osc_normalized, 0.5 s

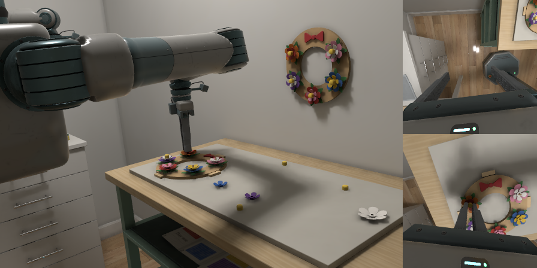R 603 96 59, 0 0 -100, -46 -89 0, 13. L 353 475 273, 0 0 -100, 0 -100 0, 128. Base. Camera -174 -881 401, 64 73 -23, 74 -67 -9

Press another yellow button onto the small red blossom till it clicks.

[-0.001, -0.006, 0.002, 0.000, 0.000, 0.000, 1.00, -0.002, -0.001, 0.001, 0.000, 0.000, 0.000, -1.00, 0.000, 0.000, 0.000]
